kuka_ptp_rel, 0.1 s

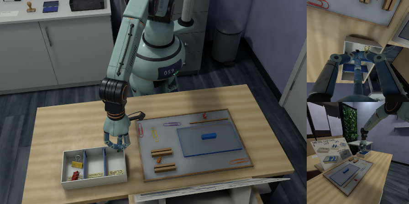R joints 47 48 70 5 53 -9, 438 -477 103, 7 -7 -99, 75 -65 10, 1, tips 0 -8 145, 8 4 144, -8 4 145. Torso joints 309. Base. Camera 1047 -711 982, -59 37 -72, 54 84 -1

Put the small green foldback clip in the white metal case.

PTP_REL {A1 1.18, A2 3.19, A3 -5.96, A4 0.03, A5 2.44, A6 1.83}
GRIP(0.0)
SET_index({index_x -1.5, index_y -0.3, index_z -1.1})
SET_middle({middle_x 1.0, middle_y -0.5, middle_z -0.5})
